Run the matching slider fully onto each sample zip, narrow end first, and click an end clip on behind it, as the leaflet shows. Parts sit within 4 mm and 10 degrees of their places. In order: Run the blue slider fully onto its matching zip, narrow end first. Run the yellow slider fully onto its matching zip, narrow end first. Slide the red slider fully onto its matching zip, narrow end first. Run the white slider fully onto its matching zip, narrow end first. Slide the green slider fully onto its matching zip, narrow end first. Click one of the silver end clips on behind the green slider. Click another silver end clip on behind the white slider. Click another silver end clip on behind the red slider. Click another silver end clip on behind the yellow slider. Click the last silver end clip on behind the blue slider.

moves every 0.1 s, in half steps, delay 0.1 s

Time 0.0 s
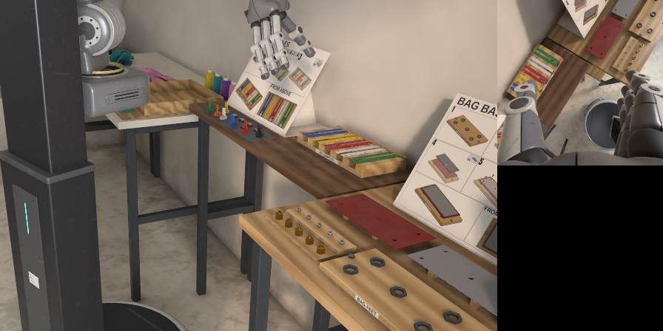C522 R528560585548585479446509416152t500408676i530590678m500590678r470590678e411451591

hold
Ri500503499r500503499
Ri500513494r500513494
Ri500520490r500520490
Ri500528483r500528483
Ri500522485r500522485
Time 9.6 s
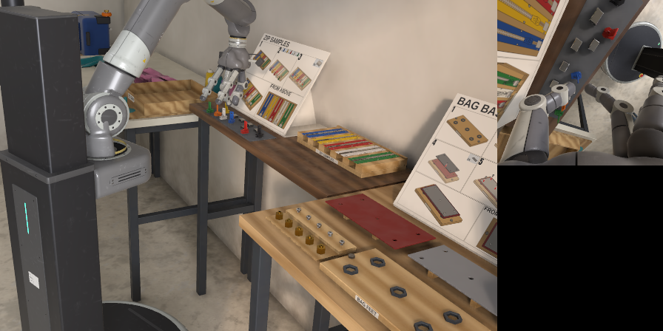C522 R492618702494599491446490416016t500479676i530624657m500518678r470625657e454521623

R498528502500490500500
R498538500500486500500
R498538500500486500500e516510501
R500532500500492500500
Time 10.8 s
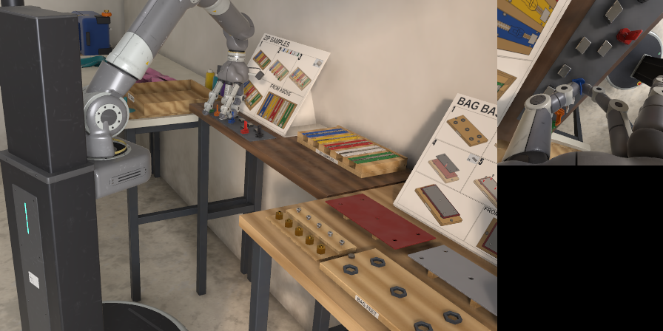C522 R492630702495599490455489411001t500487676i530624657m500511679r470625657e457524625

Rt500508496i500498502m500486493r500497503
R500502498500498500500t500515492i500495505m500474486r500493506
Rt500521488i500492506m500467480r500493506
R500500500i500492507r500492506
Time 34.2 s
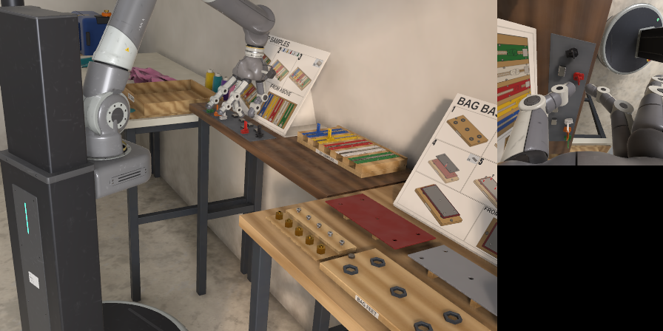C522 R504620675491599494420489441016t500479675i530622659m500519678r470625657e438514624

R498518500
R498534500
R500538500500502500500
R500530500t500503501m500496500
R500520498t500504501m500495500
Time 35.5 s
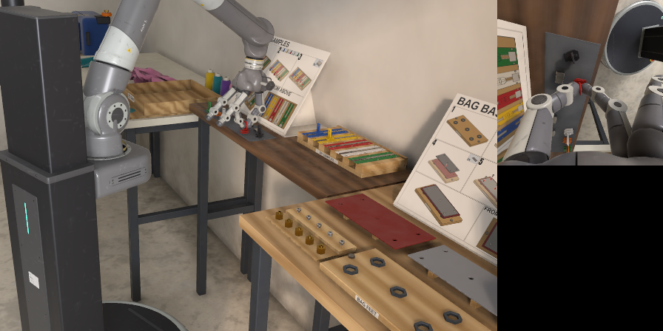C522 R504629675491599494419489442000t500487677i530622659m500510679r470625657e440516627

Rt500521488i500493505m500467480r500493506
Rt500521489i500493505m500467480r500492506
Rt500520490i500492506r500492506
Ri500492505m500466480r500492506
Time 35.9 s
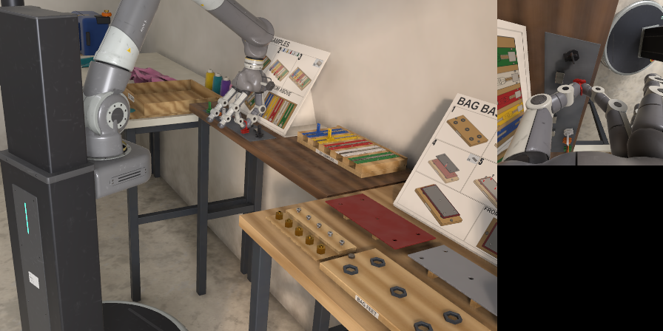C522 R504629675491599494419489442000t500490674i530614666m500509678r470617663e440516627

Ri500492505r500492505
R500498500t500518491i500496502r500492505
R500484500i500494503r500492505
R500464498500498500500i500494503r500492504
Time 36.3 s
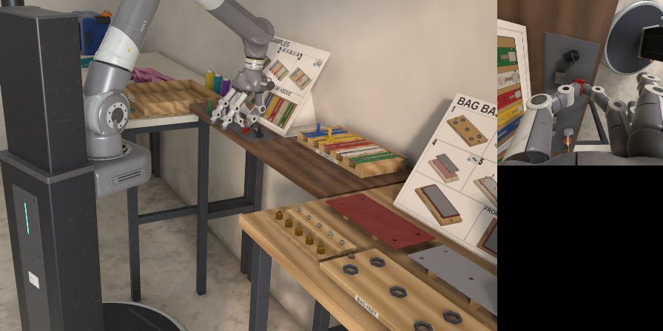C522 R504629675491599494419489442000t500490674i530605671m500509678r470607670e440516627

R506444491500488500500
R516436481500472500500i500495503r500496502
R533456458498446502500i500495502r500495502
R549484439497424504500
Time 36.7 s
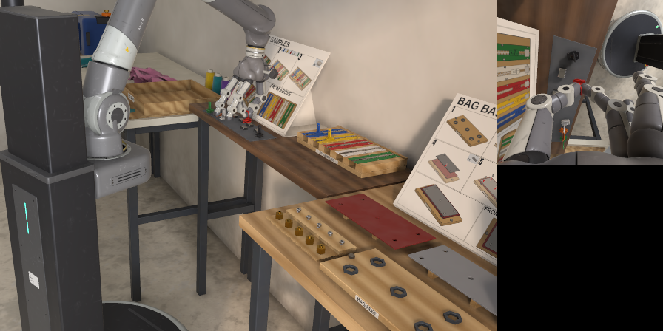C522 R506618673492599493426490434000t500490674i530600674m500509678r470599674e437513623

R554500434497412504500
R550502435498408502500
R545500440496406499500
R542500443496406499500e505492466
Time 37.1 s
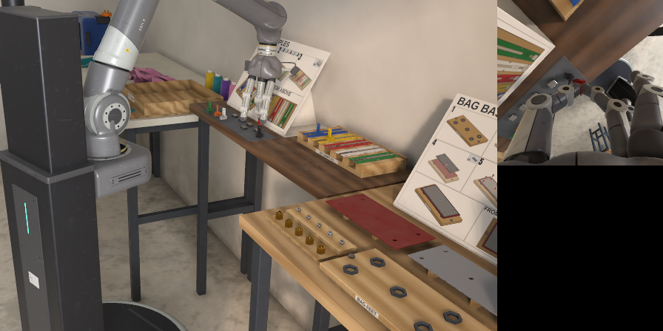C522 R517617659497599488480487403000t500490674i530595676m500509678r470595676e441513618

R542500443496406499500
R542498443498406498500
R539498447498408498500
R538500446498410498500
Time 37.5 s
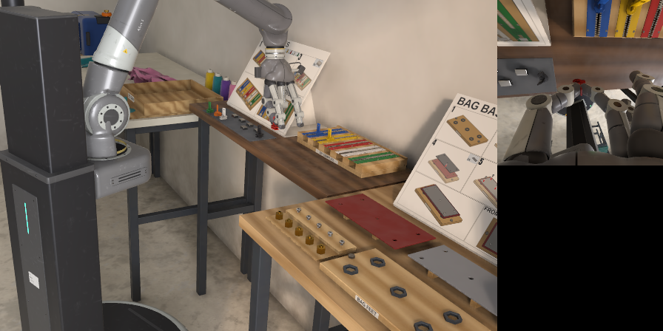C522 R527617647507599487550485414000t500490674i530595676m500509678r470595676e442511611

R537502448498414498500
R537500450499420496500
R537500450499424496500
R537502450498428498500
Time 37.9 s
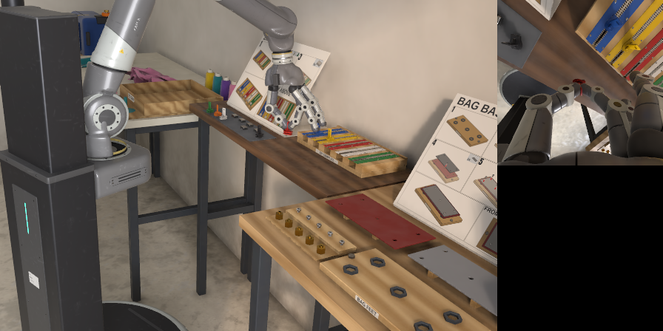C522 R535617635516599494591483463000t500490674i530595676m500509678r470595676e441509604

R539504449500430498500i500499500m500466479
R541510447500432498500
R542520443500434498500
R547524459502446498500
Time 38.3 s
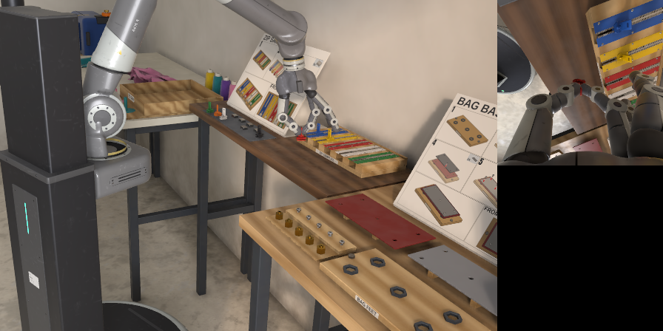C522 R544618624518598503597481516000t500490674i530594676m500509678r470595676e444510599

R553522482502464498500
R546514503500482498500
R534506511
R520500510
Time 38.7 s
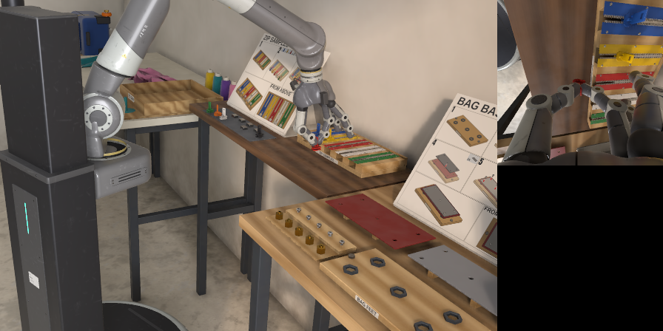C522 R555623620517598509588481543000t500490674i530594676m500509678r470595676e454514596

R511500506500500498500
R507500504
hold
hold
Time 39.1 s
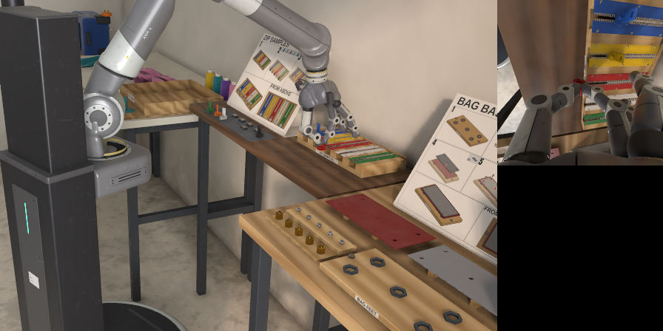C522 R558623621518598509588480544000t500490674i530594676m500509678r470595676e457515597

R500498500
hold
Rt500517492m500466478
hold
R502500500
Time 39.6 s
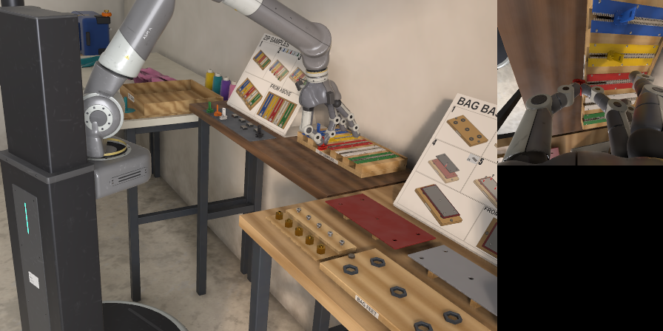C522 R558622621518598509588480544000t500490674i530594676m500508678r470595676e457515597

R508500502
R509500504
R509500504
R509498504
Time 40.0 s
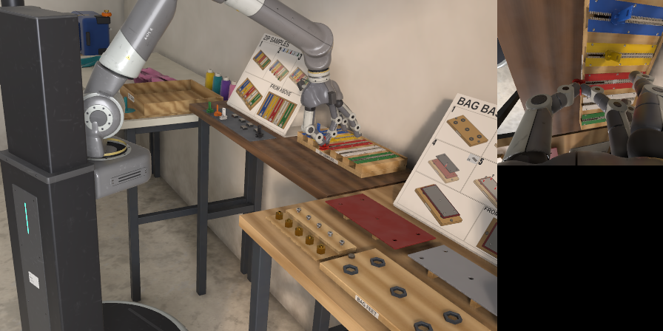C522 R560622622518598509588480544000t500490675i530594676m500508677r470595676e458516597

R511500504
R511500506
R509498506
R509498506
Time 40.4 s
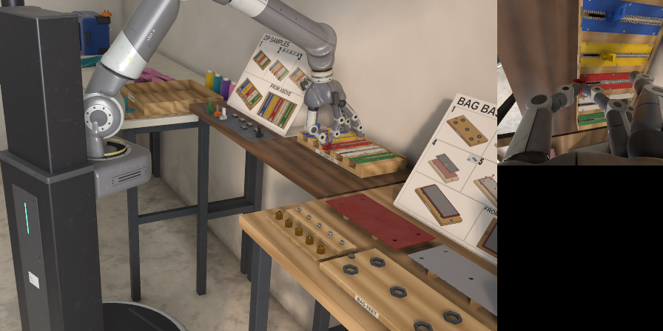C522 R562623623518598509588480544000t500490675i530594676m500508677r470595676e460517598

R509498504
R509498504
R509498504
R507498504
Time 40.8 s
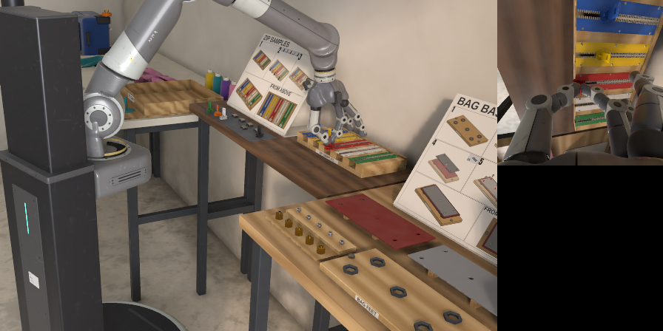C522 R564623624518598509588480544000t500490675i530594676m500508677r470595676e461518598

hold
hold
R502498502
R509498506
R518498510
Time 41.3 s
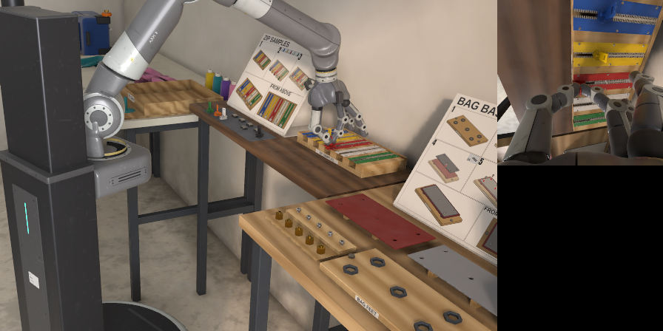C522 R565623624518598509588480544000t500490675i530594676m500508677r470595676e462519599

R526498513
R531498517
R529500516
R522500513
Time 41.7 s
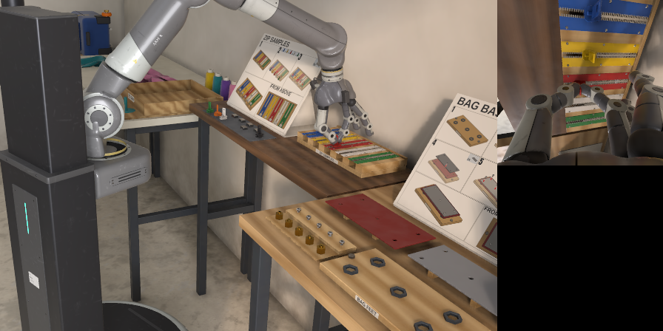C522 R570623627518598509588480544000t500490675i530594676m500508677r470595676e467522600

R511500506
hold
hold
R498500500507500485500t500509496m500482491
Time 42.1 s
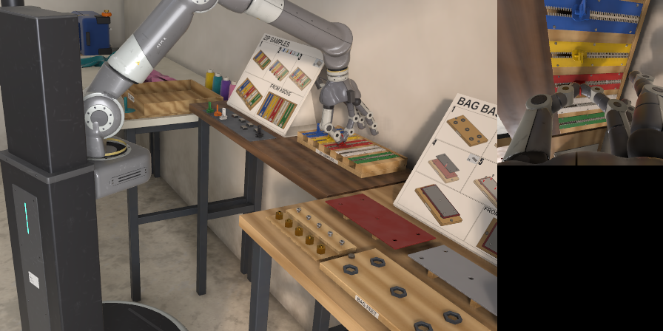C522 R573623629518598509588480544000t500490675i530594676m500508677r470595676e469524601

R495498497511500474500t500499500m500499500
R496498497510500480500t500499500m500502500
R498500500t500498500m500502499
Rt500497500m500503499
